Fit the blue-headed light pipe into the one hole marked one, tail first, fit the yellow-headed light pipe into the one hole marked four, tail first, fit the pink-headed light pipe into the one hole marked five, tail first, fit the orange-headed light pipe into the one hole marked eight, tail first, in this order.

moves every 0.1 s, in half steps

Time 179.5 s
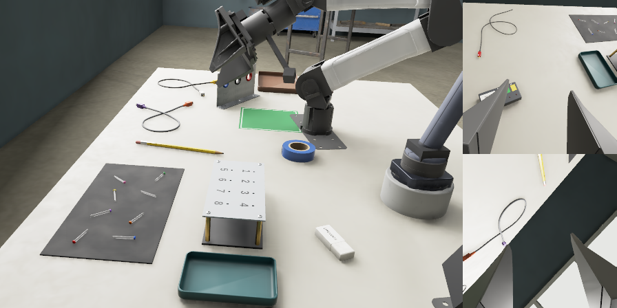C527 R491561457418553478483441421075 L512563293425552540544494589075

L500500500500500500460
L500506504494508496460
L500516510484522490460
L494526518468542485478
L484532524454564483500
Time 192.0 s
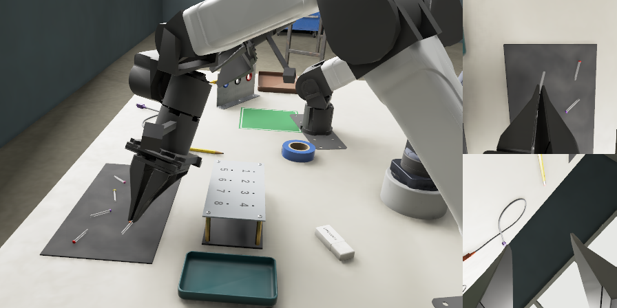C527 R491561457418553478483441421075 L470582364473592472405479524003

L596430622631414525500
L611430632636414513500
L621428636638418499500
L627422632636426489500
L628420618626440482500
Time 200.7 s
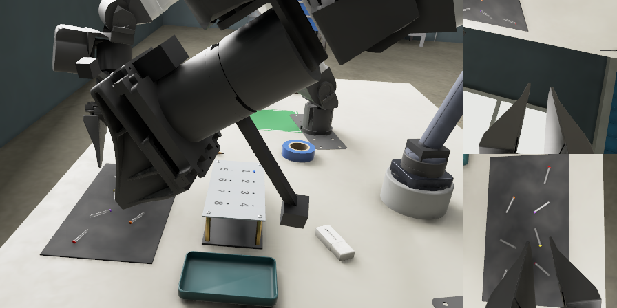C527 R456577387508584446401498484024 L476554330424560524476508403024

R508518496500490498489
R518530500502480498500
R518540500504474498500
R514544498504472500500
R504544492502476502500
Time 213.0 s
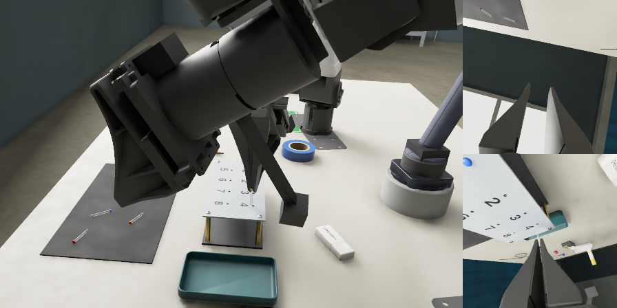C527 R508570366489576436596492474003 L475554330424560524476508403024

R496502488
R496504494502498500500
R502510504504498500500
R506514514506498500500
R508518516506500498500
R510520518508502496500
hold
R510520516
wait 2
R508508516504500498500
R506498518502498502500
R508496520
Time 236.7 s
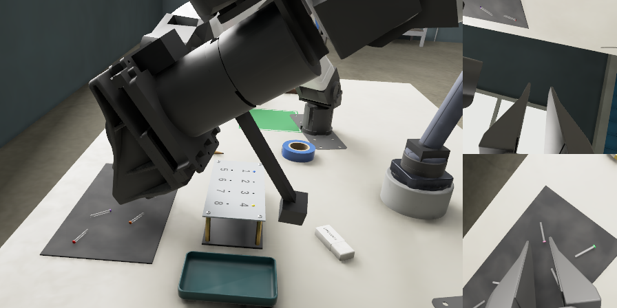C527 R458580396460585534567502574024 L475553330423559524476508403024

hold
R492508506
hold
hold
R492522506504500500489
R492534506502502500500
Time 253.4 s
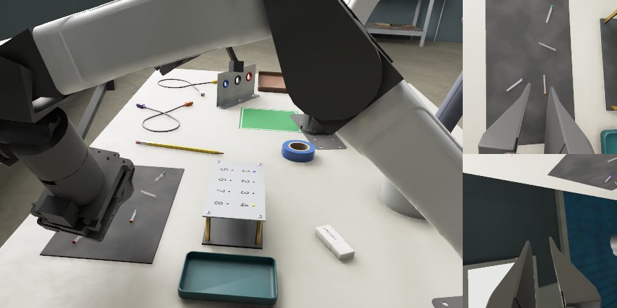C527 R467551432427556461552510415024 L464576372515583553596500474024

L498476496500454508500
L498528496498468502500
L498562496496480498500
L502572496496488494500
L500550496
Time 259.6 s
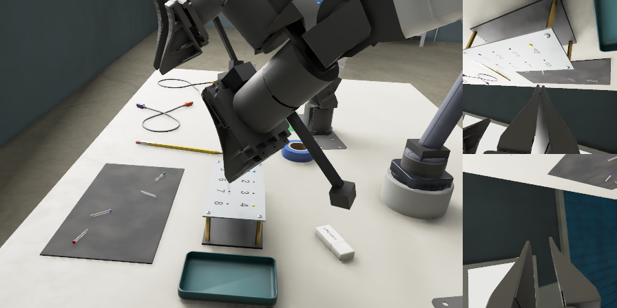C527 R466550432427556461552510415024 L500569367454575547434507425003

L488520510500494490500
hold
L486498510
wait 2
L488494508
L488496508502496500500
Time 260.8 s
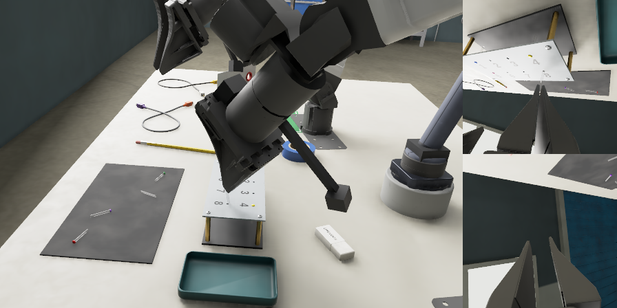C527 R466550432427556461552510415024 L499572368457578545436510424003

L482496508500502504500
L484496508502500502500
L486496508502498500500
L490500508
L494504506502498498500
L498508502500500500500
L500510500498502500500
L502510500
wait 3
L502508498
L502512498498502500500
L500514498
L494506504500500500500
L486498510502498500500
L484496510
L484496510
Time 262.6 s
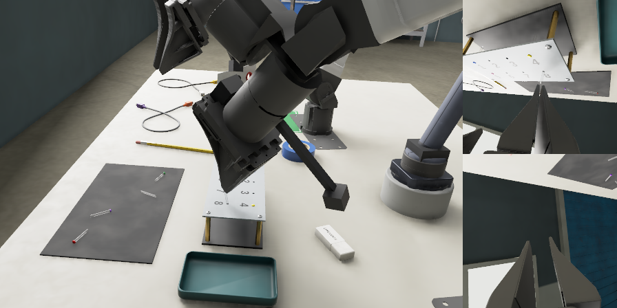C527 R466550432427556461552510415024 L499573368458579545436510424003

L486498510
L486500508502500504500
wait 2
L470480517512502524500
L460464523523502544500
L468468517527502553500
L480476510527504555500
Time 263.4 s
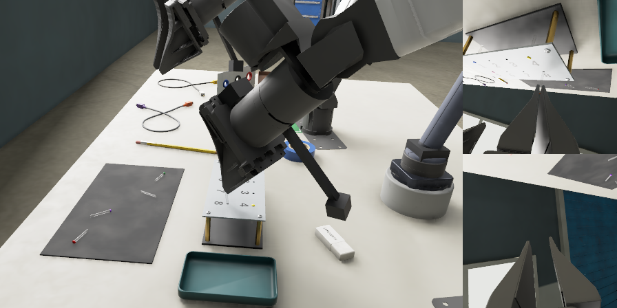C527 R466550432427556461552510415024 L499573368452573549436508424003

L488486506523504548500
L492496502
L494502502510502526500
L494508502
L496520500502502508500
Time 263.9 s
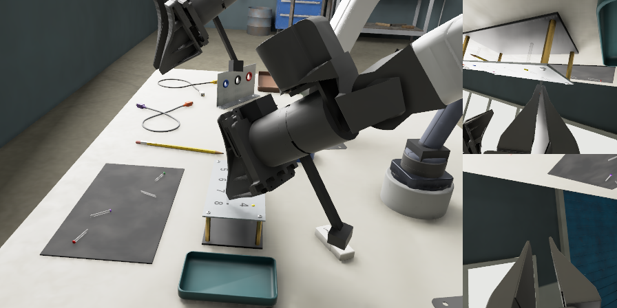C527 R466550432427556461552510415024 L500575367442561555434505425003

L500532498498502502500
L502530498
L502528498496502498500
hold
hold
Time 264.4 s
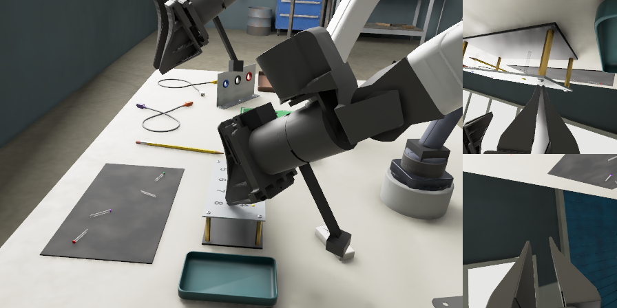C527 R466550432427556461552510415024 L500577367442561555434505425003

L502516498496500500521
hold
L502516496496500500500
hold
hold
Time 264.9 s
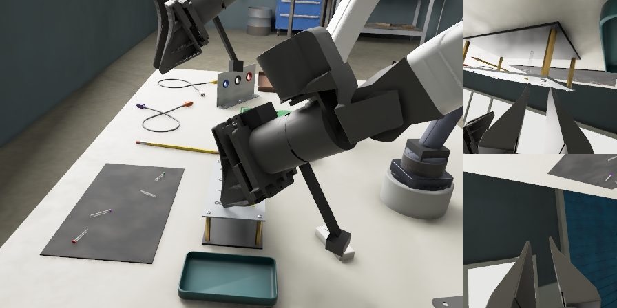C527 R466550432427556461552510415024 L500577368443561555433505425024

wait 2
L551520461477500470500
L595512432461500445500
L614464420453500435500
L613412422455500437500
L591390436465500453500
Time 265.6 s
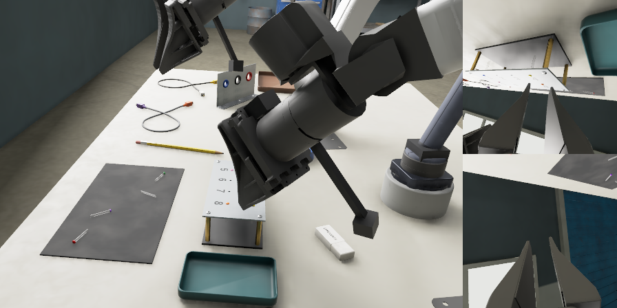C527 R466550432427556461552510415024 L507572362455576546435507425024

L567396451
L557440459
L549482465482502478500
hold
hold
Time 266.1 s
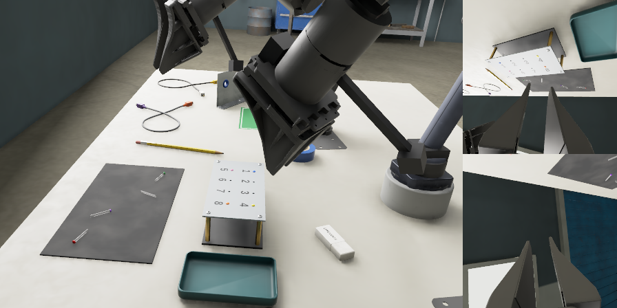C527 R466550432427556461552510415024 L513559358464584540436509424024

hold
L502494494
hold
hold
hold
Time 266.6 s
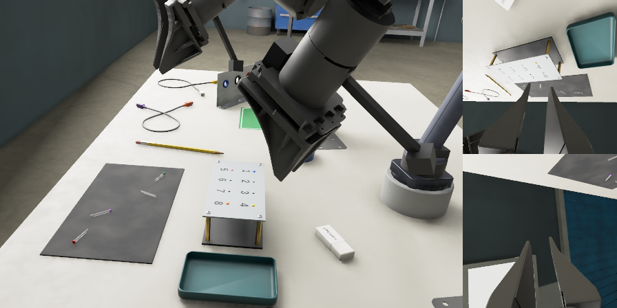C527 R466550432427556461552510415024 L516560356467587538436509424024

hold
hold
hold
hold
hold
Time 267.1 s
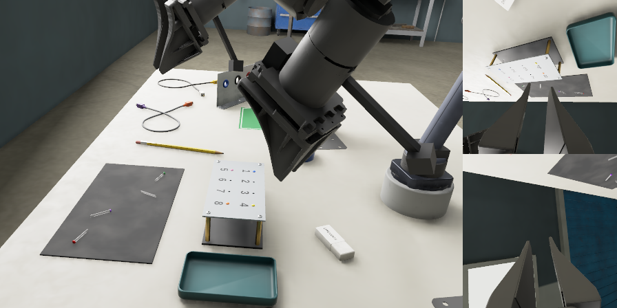C527 R466550432427556461552510415024 L516560356467587538436509424024

done
